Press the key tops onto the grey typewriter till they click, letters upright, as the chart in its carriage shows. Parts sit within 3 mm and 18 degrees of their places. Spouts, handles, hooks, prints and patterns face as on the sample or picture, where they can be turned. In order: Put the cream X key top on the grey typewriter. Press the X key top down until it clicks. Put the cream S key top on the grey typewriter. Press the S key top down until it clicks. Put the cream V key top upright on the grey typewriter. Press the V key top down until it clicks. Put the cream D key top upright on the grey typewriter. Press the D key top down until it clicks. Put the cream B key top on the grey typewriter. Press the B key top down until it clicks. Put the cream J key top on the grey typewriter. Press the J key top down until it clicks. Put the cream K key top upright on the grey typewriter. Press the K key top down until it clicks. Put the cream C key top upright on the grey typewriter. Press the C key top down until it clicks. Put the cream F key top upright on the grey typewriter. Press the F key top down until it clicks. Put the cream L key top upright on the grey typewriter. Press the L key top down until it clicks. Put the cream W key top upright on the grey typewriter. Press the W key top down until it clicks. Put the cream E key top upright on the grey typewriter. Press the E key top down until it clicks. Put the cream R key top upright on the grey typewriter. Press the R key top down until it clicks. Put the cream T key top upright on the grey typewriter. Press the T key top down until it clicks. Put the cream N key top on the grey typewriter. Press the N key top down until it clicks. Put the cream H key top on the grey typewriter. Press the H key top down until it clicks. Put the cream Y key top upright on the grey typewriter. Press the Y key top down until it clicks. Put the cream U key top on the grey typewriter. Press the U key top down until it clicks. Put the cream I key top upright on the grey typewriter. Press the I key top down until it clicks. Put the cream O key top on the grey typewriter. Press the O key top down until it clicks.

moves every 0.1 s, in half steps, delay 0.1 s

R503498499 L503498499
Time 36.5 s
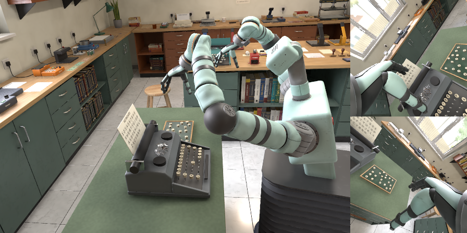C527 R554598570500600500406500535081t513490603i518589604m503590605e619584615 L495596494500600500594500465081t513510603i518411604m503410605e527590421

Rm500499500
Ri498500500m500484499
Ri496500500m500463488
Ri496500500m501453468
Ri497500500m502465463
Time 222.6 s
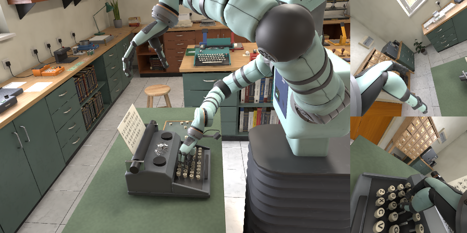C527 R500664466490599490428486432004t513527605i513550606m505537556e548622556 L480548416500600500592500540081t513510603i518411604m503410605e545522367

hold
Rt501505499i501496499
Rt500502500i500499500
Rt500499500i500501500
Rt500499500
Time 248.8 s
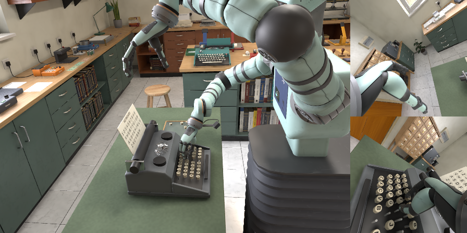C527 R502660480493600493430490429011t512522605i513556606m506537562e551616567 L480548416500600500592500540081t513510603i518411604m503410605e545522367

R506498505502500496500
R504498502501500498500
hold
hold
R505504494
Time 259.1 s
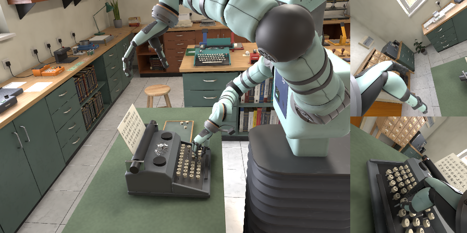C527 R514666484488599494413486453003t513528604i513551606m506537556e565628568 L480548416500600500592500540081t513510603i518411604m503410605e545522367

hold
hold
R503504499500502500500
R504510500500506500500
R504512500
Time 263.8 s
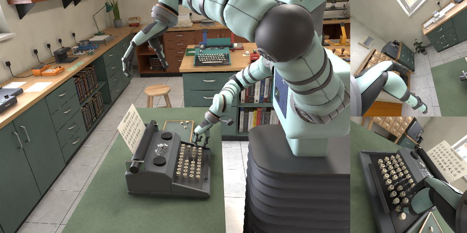C527 R516661503495600497405494468011t513523605i513556605m505537562e574618582 L480548416500600500592500540081t513510603i518411604m503410605e545522367

R487496620501530498500
R481504617501530498500
R475510616502530496500
R470514613502528496500
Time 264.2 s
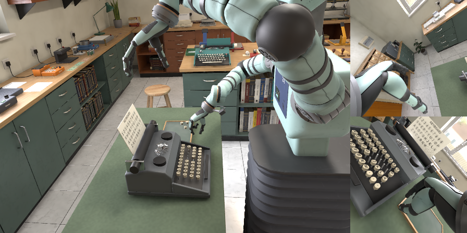C527 R512662530496600498401496491011t513523605i513556605m505537562e584606591 L480548416500600500592500540081t513510603i518411604m503410605e545522367

R466516611501528498500
R466518611501530498500
R468520612503530499500
R466518611503528499500
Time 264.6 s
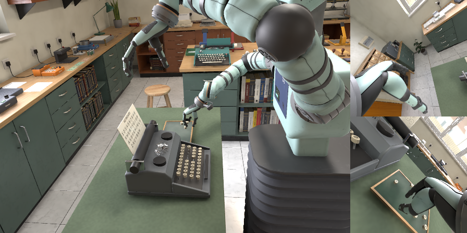C527 R505666555499600498401499513011t513523605i513556605m505537562e588601594 L480548416500600500592500540081t513510603i518411604m503410605e545522367

R468516608503528499500
R471516593503526499500e488498498
R478516576503520499500
R486518549503514499500
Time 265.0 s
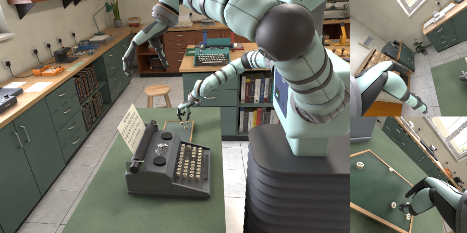C527 R498671578500600499405500532011t513523605i513556605m505537562e586600594 L480548416500600500592500540081t513510603i518411604m503410605e545522367

R491518525
R497510510500502500500
R502502501500502500500
hold
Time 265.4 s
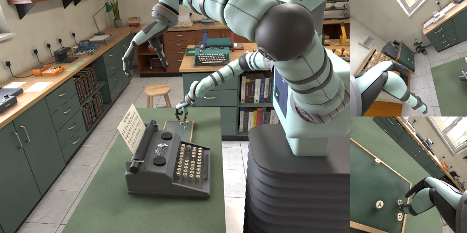C527 R496674583500600499407500537011t513523605i513556605m505537562e585602593 L480548416500600500592500540081t513510603i518411604m503410605e545522367

hold
hold
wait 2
R500496496
hold
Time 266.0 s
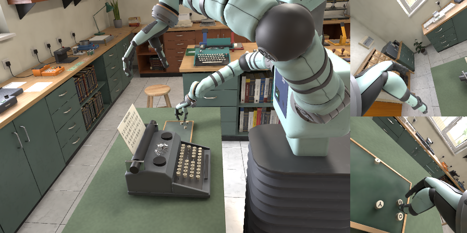C527 R496674583500600500407500537011t513523605i513556605m505537562e585603593 L480548416500600500592500540081t513510603i518411604m503410605e545522367

hold
hold
R503508499
R501520498
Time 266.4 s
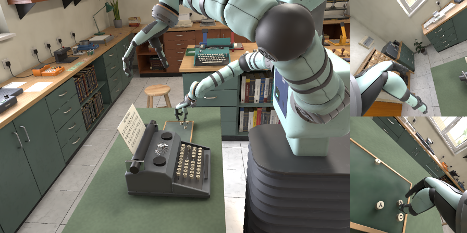C527 R496675583500600500407500537011t513523605i513556605m505537562e585603593 L480548416500600500592500540081t513510603i518411604m503410605e545522367

R501520498
R502514496
R503506499
hold
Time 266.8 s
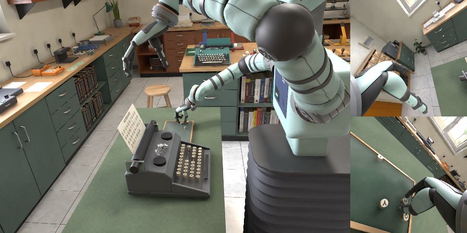C527 R496679583500600500407500537011t513523605i513556605m505537562e584606592 L480548416500600500592500540081t513510603i518411604m503410605e545522367

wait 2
Rt500505500i500494500
hold
Rt500505500i501494500
Rt500505500i501494500
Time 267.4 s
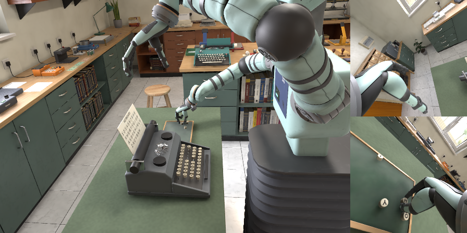C527 R496679583500600500407500537005t513526605i513552606m505537562e584606592 L480548416500600500592500540081t513510603i518411604m503410605e545522367

Rt501504499i501495499m500500499
Rt501506498i501494498m500500497
Ri501494497
Rm500500497
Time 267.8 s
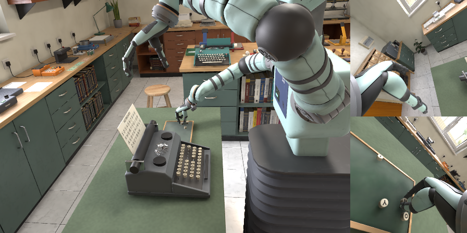C527 R496679583500600500407500537004t513527605i513550606m505537561e584606592 L480548416500600500592500540081t513510603i518411604m503410605e545522367

Rm500500497
hold
hold
R502476496m500500498
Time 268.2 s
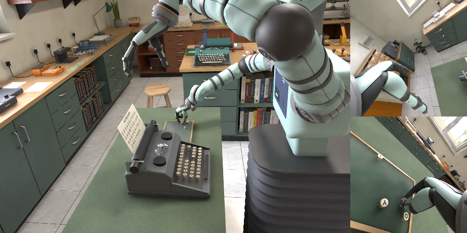C527 R496679583500600500407500537004t513527605i513550605m505537558e584606592 L480548416500600500592500540081t513510603i518411604m503410605e545522367

R504458488
R511452458
R519454422
R524460398
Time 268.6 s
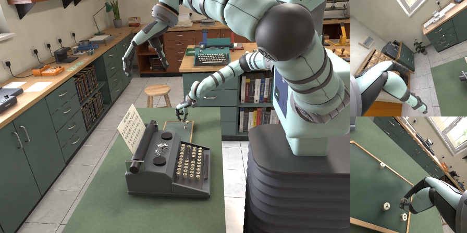C527 R498670574500600500407500537004t513527605i513550605m506537556e585603593 L480548416500600500592500540081t513510603i518411604m503410605e545522367

R528468386
R527472383e474526484
R527472381
R527472383
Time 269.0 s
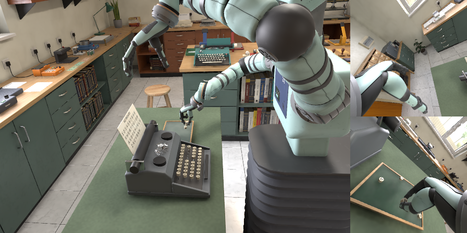C527 R504664549499600500407499537004t513527605i513550605m506537556e581609590 L480548416500600500592500540081t513510603i518411604m503410605e545522367

R527472383
R524476382
R518482380
R507488379e434558415
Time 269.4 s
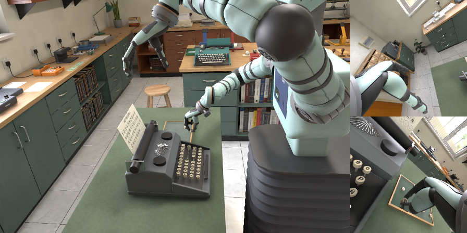C527 R508659522500600500407500537004t513527605i513550605m506537556e570621578 L480548416500600500592500540081t513510603i518411604m503410605e545522367

R500496380e435552405
R497500381e444550396
R498500384e453544392
R499502395e466532401
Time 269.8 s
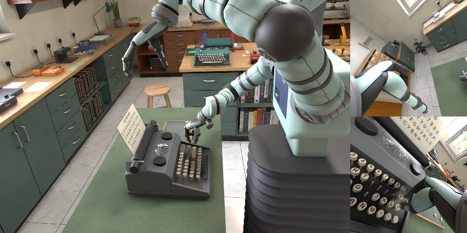C527 R508659496500600500407500537004t513527605i513550605m506537556e557632555 L480548416500600500592500540081t513510603i518411604m503410605e545522367

R500504414e476520417
R502512445
R501518473
R502512492
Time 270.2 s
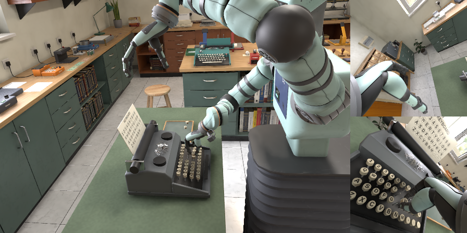C527 R507662482500600500407500537004t513527605i513550605m506537556e554635542 L480548415500600500592500540081t513510603i518411604m503410605e545522367

R502502501
hold
hold
Ri500496499
hold
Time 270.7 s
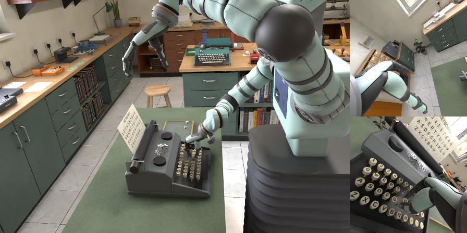C527 R507663482500600500407500537004t513527605i513550605m506537556e554635542 L480548416500600500592500540081t513510603i518411604m503410605e545522367

hold
hold
R503498504
hold
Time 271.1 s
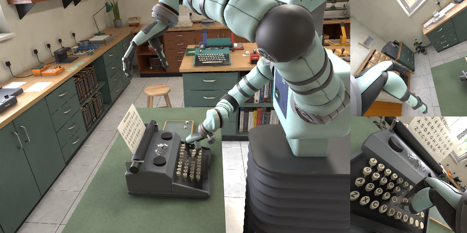C527 R507663482500600500407500537004t513527604i513551605m506537556e554635543 L480548416500600500592500540081t513510603i518411604m503410605e545522367

R503498504
hold
hold
hold
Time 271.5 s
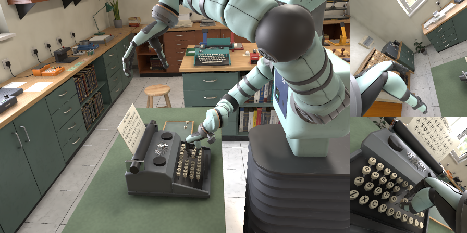C527 R507663483500600500407500537004t513527604i513551605m506537556e554635543 L480548416500600500592500540081t513510603i518411604m503410605e545522367

R502506501500502500500
R500514500
R501514498500502500500
R502510501
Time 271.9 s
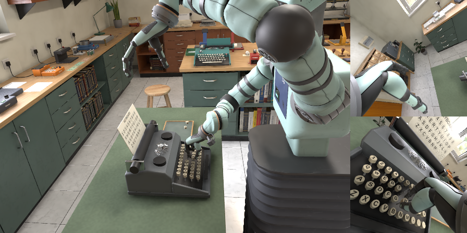C527 R507666482500600500408500538004t513527604i513551605m506537556e554636543 L480548416500600500592500540081t513510603i518411604m503410605e545522367

hold
R502500501
hold
hold
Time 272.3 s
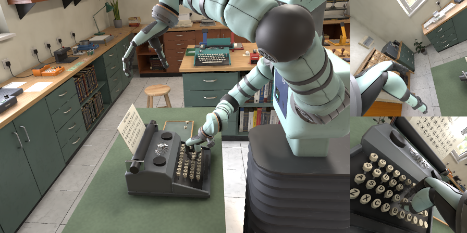C527 R507667482500600500408500538004t513527604i513551605m506537556e554636543 L480548416500600500592500540081t513510603i518411604m503410605e545522367

hold
Rt500503499i500497499
Rt501500500i500499500
Rt500499500i500501500
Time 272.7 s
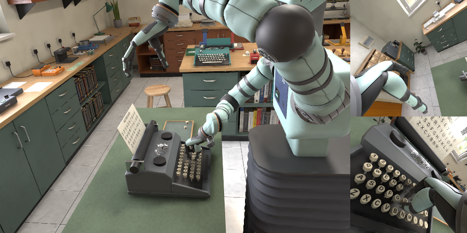C527 R507667482500600500408500538005t513527605i513551606m506537556e554636543 L480548416500600500592500540081t513510603i518411604m503410605e545522367

Rt500498500i500502500
Rt500498500i500503500
Rt500497500i500503500
Ri500503500m500500502
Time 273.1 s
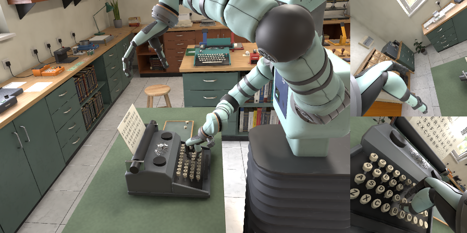C527 R507667483500600500408500538009t513524605i513554606m506537556e554636543 L480548416500600500592500540081t513510603i518411604m503410605e545522367

Rm500499504
hold
Rm500500504
R504490502m500500502
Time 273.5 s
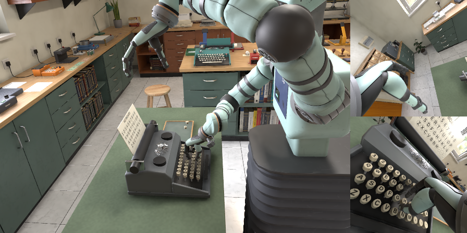C527 R507667483500600500408500538010t513523605i513556606m506536560e554636543 L480548416500600500592500540081t513510603i518411604m503410605e545522367

R504480500m500500502
R510476498501500503500
R521482500503500508500e508506497
R528490499503500511500e512508499
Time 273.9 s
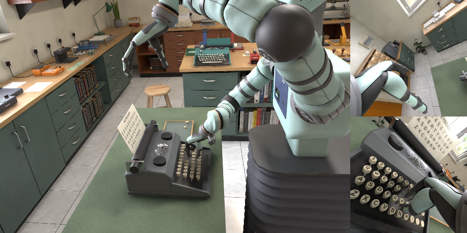C527 R509663482497600501408497538011t513523605i513556606m506536562e556637542 L480548416500600500592500540081t513510603i518411604m503410605e545522367

R523496499503500508500
R513498500503500504500
hold
hold
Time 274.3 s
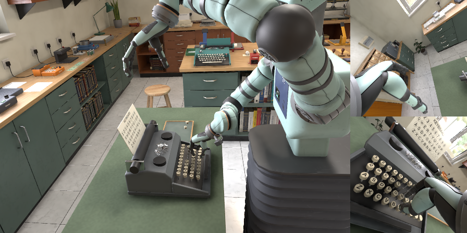C527 R512663482494600503408493538011t513523605i513556606m506536562e558638542 L480548416500600500592500540081t513510603i518411604m503410605e545522367

hold
hold
hold
R500504496
R497512492
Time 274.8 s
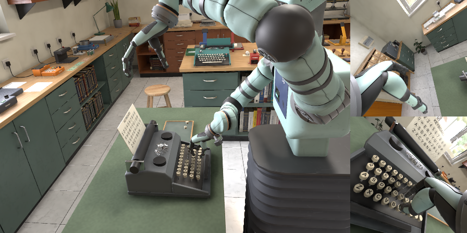C527 R512663482494600503408493538011t513523605i513556606m506536562e557638541 L480548416500600500592500540081t513510603i518411604m503410605e545522367

R498516495
R501518498
R503518499
R504520502
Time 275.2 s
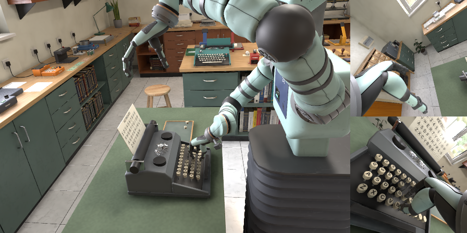C527 R511666481493600503408492538010t513523605i513556605m506536562e557638541 L480548416500600500592500540081t513510603i518411604m503410605e545522367

R504520502
hold
R504520502
hold
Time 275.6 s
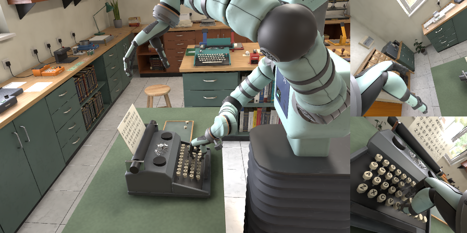C527 R511666481491600503408491538011t513523605i513556605m506536562e556637542 L480548416500600500592500540081t513510603i518411604m503410605e545522367

R504516502i500501501
R504502502e498498504
R505486507498496495500e498496508
R505472539500482496500e491472556
